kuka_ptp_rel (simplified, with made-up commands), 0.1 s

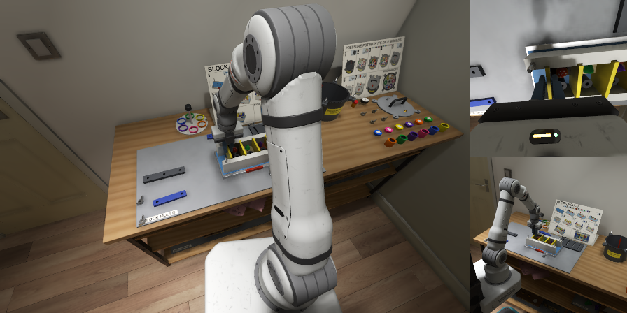R joints -15 25 114 0 41 3, 517 119 94, 0 0 -100, 20 -98 0, 14. Torso joints 452. Base. Camera 0 142 678, 63 -6 -77, -10 -99 0

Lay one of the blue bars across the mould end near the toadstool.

PTP_REL {A1 0.00, A2 -0.38, A3 -0.13, A4 0.01, A5 0.50, A6 -0.01}
GRIP(21.6)
